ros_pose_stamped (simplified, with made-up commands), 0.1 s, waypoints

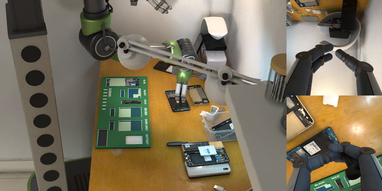R 412 -119 45, -10 -14 -99, -49 -86 17, 0, tips 0 4 125, 12 -1 128, -12 4 128. L 438 165 303, 71 -29 -64, 35 94 -4, 4, tips 0 11 146, 12 -10 147, -12 -10 147. Base. Camera -116 -1398 1054, 23 78 -58, 96 -28 0
right_pose: {position: {x: 0.4116, y: -0.1195, z: 0.0451}, orientation: {x: 0.963, y: -0.255, z: -0.030, w: 0.078}}
right_gripper: {position: 0.0000}
right_thumb: {thumb_x: 0.0000, thumb_y: 0.0040, thumb_z: 0.1247}
right_index: {index_x: 0.0115, index_y: -0.0013, index_z: 0.1282}
right_middle: {middle_x: -0.0115, middle_y: 0.0037, middle_z: 0.1276}
left_pose: {position: {x: 0.4380, y: 0.1650, z: 0.3025}, orientation: {x: 0.154, y: 0.892, z: -0.092, w: 0.416}}
left_gripper: {position: 0.0042}
left_thumb: {thumb_x: 0.0000, thumb_y: 0.0109, thumb_z: 0.1457}
left_index: {index_x: 0.0115, index_y: -0.0103, index_z: 0.1467}
left_middle: {middle_x: -0.0115, middle_y: -0.0103, middle_z: 0.1465}
base: {forward: 0.0000, left: 0.0000, turn_left: 0.000}

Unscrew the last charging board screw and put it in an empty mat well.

right_pose: {position: {x: 0.4017, y: -0.1162, z: 0.0437}, orientation: {x: 0.994, y: 0.077, z: -0.007, w: 0.079}}
right_thumb: {thumb_x: 0.0000, thumb_y: 0.0182, thumb_z: 0.1119}
right_index: {index_x: 0.0115, index_y: -0.0153, index_z: 0.1186}
right_middle: {middle_x: -0.0115, middle_y: -0.0071, middle_z: 0.1206}
left_pose: {position: {x: 0.4377, y: 0.1654, z: 0.3026}, orientation: {x: 0.154, y: 0.892, z: -0.092, w: 0.415}}
left_gripper: {position: 0.0052}
left_thumb: {thumb_x: 0.0000, thumb_y: 0.0120, thumb_z: 0.1464}
left_index: {index_x: 0.0115, index_y: -0.0108, index_z: 0.1466}
left_middle: {middle_x: -0.0115, middle_y: -0.0104, middle_z: 0.1465}
base: {forward: 0.0002, left: 0.0000, turn_left: 0.000}
